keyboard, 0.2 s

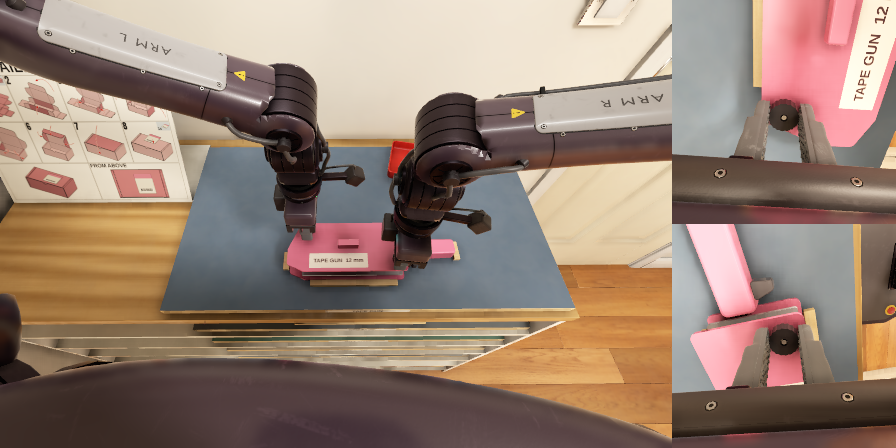R 118 504 248, 0 100 0, -11 0 -99, 24. L -56 504 311, 0 100 0, -1 0 -100, 24. Base. Camera 585, 0 84 53, 100 0 0

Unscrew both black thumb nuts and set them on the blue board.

R> a1 q25 x11 L> q26 x11
